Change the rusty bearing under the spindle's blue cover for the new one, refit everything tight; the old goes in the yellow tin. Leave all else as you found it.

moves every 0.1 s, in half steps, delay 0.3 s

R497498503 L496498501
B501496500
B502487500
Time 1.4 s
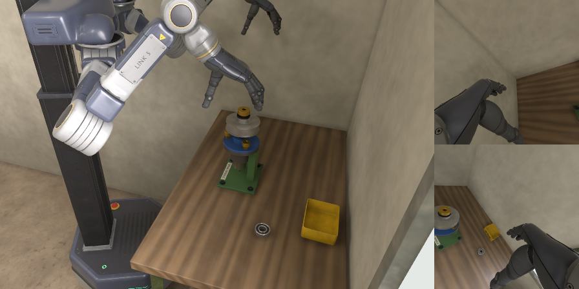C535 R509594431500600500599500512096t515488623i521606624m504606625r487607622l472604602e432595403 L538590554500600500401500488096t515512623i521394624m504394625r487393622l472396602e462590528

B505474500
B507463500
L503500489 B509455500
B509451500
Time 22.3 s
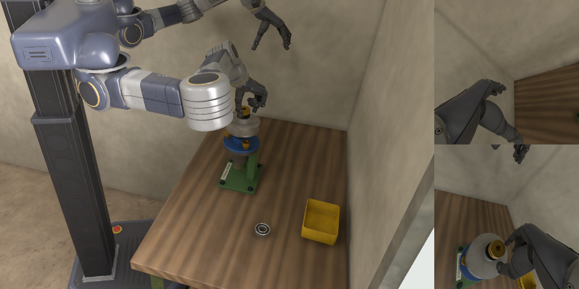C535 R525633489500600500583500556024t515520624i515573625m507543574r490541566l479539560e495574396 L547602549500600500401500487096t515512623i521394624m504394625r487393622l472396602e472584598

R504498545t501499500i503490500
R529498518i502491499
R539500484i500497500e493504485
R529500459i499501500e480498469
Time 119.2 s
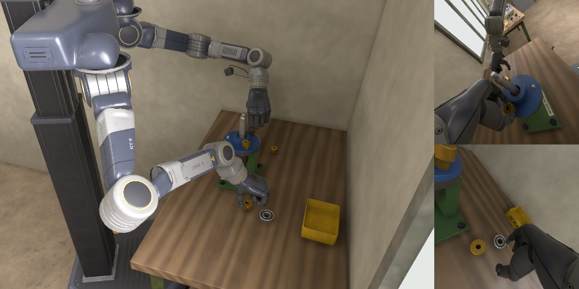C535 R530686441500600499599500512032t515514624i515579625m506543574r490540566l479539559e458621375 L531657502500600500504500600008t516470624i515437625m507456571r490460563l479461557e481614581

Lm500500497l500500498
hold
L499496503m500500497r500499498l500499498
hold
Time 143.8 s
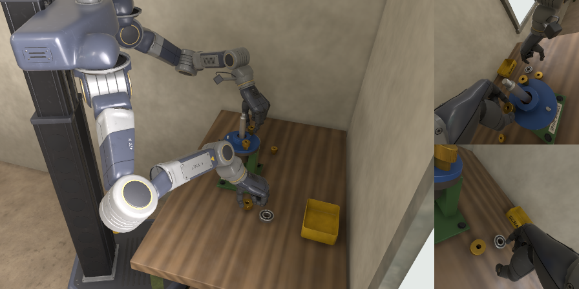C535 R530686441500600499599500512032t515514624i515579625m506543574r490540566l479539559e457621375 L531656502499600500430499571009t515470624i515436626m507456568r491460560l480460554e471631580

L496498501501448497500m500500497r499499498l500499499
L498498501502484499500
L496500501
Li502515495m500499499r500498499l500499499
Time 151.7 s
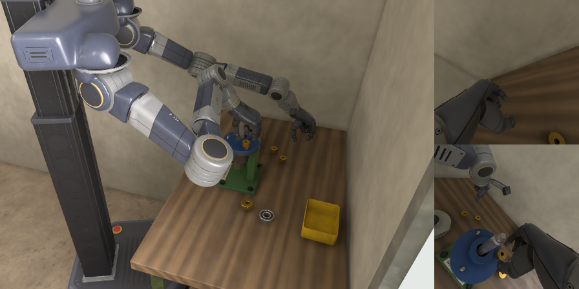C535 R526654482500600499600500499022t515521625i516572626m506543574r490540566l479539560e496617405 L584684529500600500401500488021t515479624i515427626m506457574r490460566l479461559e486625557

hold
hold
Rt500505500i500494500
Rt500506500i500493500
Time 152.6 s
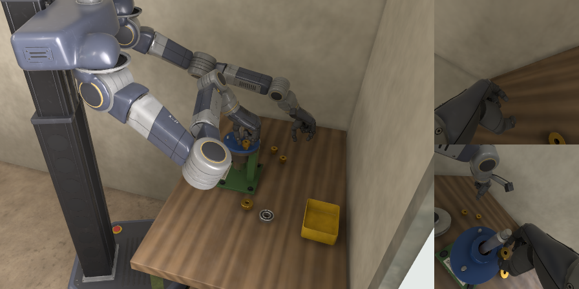C535 R526657482500600500600500499012t515527625i516565626m506543574r490540566l479539560e495619405 L584684529500600500401500488021t515479624i515427626m506457574r490460566l479461559e486625557

Rt502525491i504474489m500500497r500500497l501500497
Rt503534486i506466483
Rt504533486m500500497r500500497l501501497
Rt504533486m500500497r500500497l501500497
Rm500500497r500500497
Rm500500497r500500497l500500498
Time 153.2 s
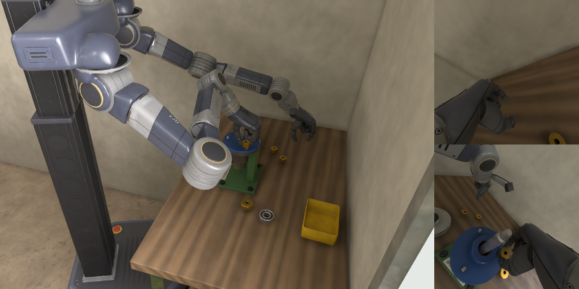C535 R526657482500600500600500499009t515529624i515562626m506544572r490540564l479539557e495619405 L584684529500600500401500488021t515479624i515427626m506457574r490460566l479461559e486625557

hold
Rm500500497r500501497l500500498
hold
R496496501m500500497l500501498
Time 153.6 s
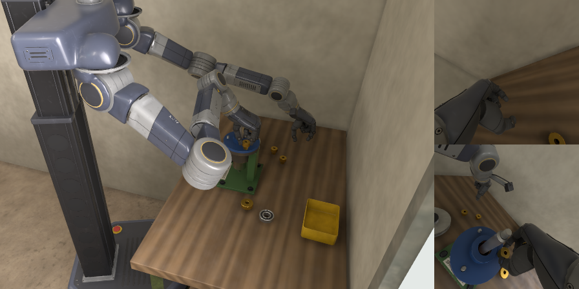C535 R526657482500600500600500499008t515530624i516562626m506544568r490540560l479540554e495619405 L584684529500600500401500488021t515479624i515427626m506457574r490460566l479461559e486625557

hold
Ri506466483m500501497r499501499
hold
Rl500501499
R496496501500496500500t505532486r500501499
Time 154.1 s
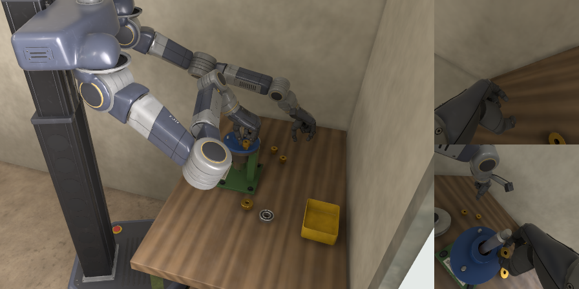C535 R526657482500600500600500499008t515530624i516562626m506544565r491541557l479541552e495619405 L584684529500600500401500488021t515479624i515427626m506457574r490460566l479461559e486625557

R496496501500486500500
R496496501500476500500
R496496501500470500500
R496496501500460500500e483484459
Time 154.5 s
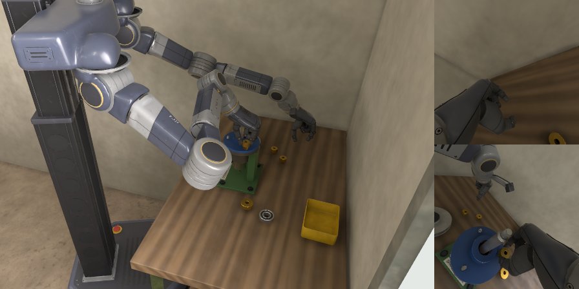C535 R526657482500600500600500502009t515530624i515562626m506545563r490542556l478541551e495619405 L584684529500600500401500488021t515479624i515427626m506457574r490460566l479461559e486625557

R496496501503448501500
R496496501501438502500
R496496501500428500500e475470453
R496498501502424499500t502532486r500501500
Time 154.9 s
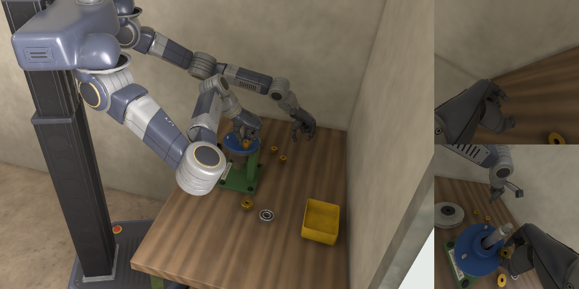C535 R526657482500600499596500529009t517530624i515562626m506545563r490542556l478542551e491617398 L584684529500600500401500488021t515479624i515427626m506457574r490460566l479461559e486625557

R496498501502422499500
R496496501502440499500
R498496501500472500500
hold
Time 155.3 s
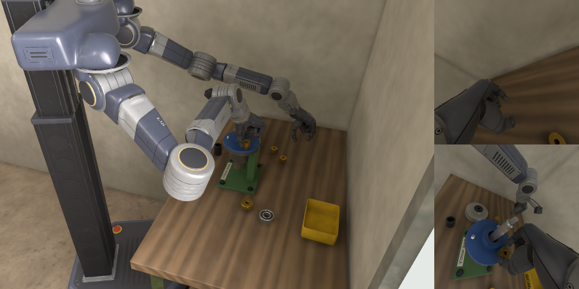C535 R526657482500600500567500575009t516530624i515562626m506545563r490543556l478542551e486611388 L584684529500600500401500488021t515479624i515427626m506457574r490460566l479461559e486625557

R498496501500500500500
hold
Rt500517495i503482494
Rt500499500i500499500
Rt500498500i500501500
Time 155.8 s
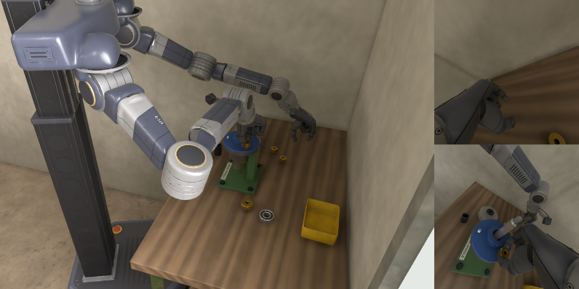C535 R526657482500600500551500586009t516530624i515562626m506545563r490543556l478542551e485608386 L584684529500600500401500488021t515479624i515427626m506457574r490460566l479461559e486625557

Rt500498500i500502500
Rt500497499i500503499
Rt500497500i500503500
hold
Rt499500500i500502500m500499505r500499502l500499504
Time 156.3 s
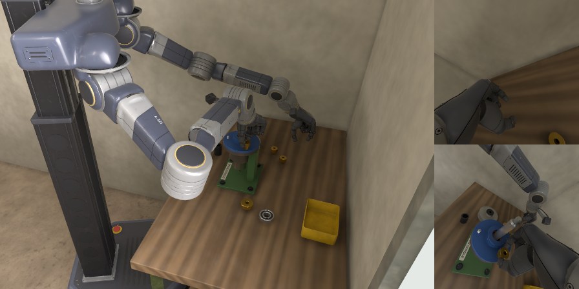C535 R526657482500600500551500586013t516527624i515565626m506545563r490543556l478542551e485608386 L584684529500600500401500488021t515479624i515427626m506457574r490460566l479461559e486625557

R496500501500520500500i500500499m500498507r500498506l500499503e498522507
R496500501498556501500t499502500m500499508r500499504l501498506e489576526
R497500503500584500500l500500503e489606552
R499498503500598500500m500501504r500498503l500500503
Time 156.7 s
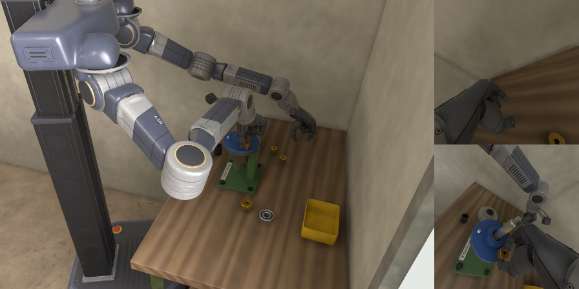C535 R526657482500600500553500585016t516524624i515568626m506544565r490542557l478541553e485608386 L584684529500600500401500488021t515479624i515427626m506457574r490460566l479461559e486625557

R499498496499592498500m500500502r500498504l500500502
R502498480499554498500m500500502
R498498473m500500502r500500502
R477500488l500500501
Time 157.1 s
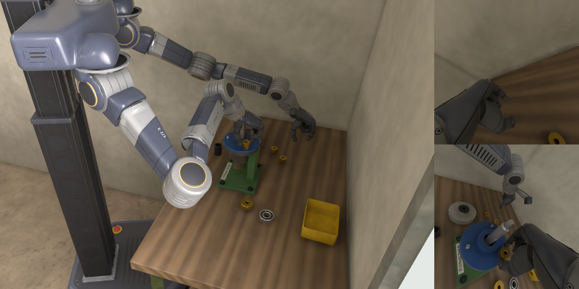C535 R526657482499600501593500538014t515526624i515568625m506543572r490540562l478540557e484625396 L584684529500600500401500488021t515479624i515427626m506457574r490460566l479461559e486625557

R465500515r500501501
R480498538i500499500
R499500549i501493499l501499501
R519500534i502490499
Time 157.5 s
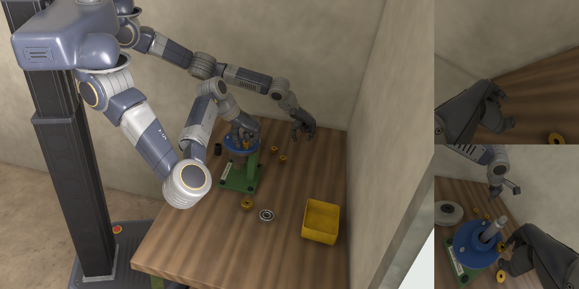C535 R524657479500600501597500523016t515526624i514571625m506543574r490540565l478540559e484628398 L584684529500600500401500488021t515479624i515427626m506457574r490460566l479461559e486625557

R533498504i501493499e512486505
R527498473i500499500
R510498457
R487500460i499502501
